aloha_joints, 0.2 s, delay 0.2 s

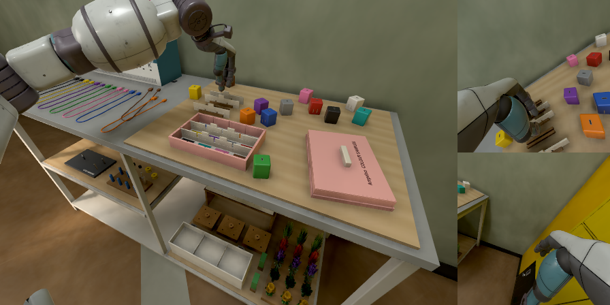R joints 43 98 18 109 93 -76 22, 635 -538 248, 0 0 -100, 100 0 0, 119, tips 21 -14 152, 30 130 154, 6 130 155. L joints 121 76 -70 103 66 -73 41, 776 519 111, 4 1 -100, -97 -24 -4, 15, tips 21 -40 153, 29 -76 155, 6 -76 154. Torso joints 269. Base. Head 40 39. Camera 247 55 379, 59 50 -63, 64 -77 0
[2.105, 1.331, -1.229, 1.790, 1.159, -1.275, 0.711, 0.12, 0.021, -0.040, 0.153, 0.029, -0.076, 0.155, 0.006, -0.076, 0.154, 0.757, 1.711, 0.313, 1.896, 1.616, -1.324, 0.377, 1.00, 0.021, -0.014, 0.152, 0.030, 0.130, 0.154, 0.006, 0.130, 0.155, 0.269, 0.000, 0.000, 0.000, 0.699, 0.681]

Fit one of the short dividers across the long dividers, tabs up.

[2.115, 1.245, -1.270, 1.578, 1.157, -1.190, 0.600, 0.13, 0.021, -0.041, 0.153, 0.029, -0.076, 0.155, 0.006, -0.076, 0.154, 0.760, 1.710, 0.314, 1.896, 1.617, -1.326, 0.376, 1.00, 0.021, -0.014, 0.152, 0.030, 0.130, 0.154, 0.006, 0.130, 0.155, 0.268, 0.000, 0.000, 0.000, 0.696, 0.682]
